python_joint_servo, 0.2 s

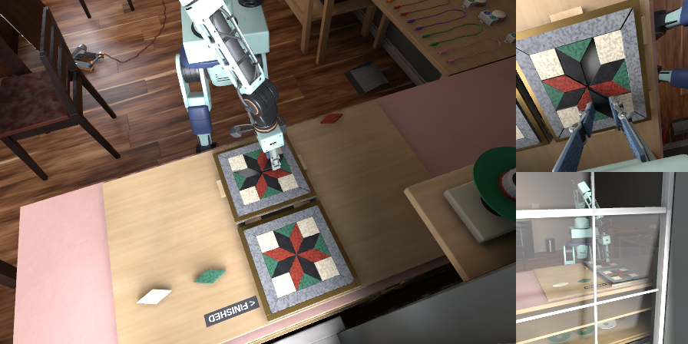R joints 16 46 32 117 -36 27 -60, 442 112 62, -3 11 -99, -98 -18 1, 33. Torso joints 386. Base. Camera 960 16 870, -51 5 -86, 16 99 -4
arm.servo_j([0.273, 0.806, 0.554, 2.035, -0.634, 0.477, -1.040])
arm.gripper.move(0.033)
torso.move(0.386)
base.move(0.000, 0.000, 0.000)

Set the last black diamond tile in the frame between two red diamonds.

arm.servo_j([0.267, 0.815, 0.545, 2.031, -0.640, 0.469, -1.037])
arm.gripper.move(0.025)
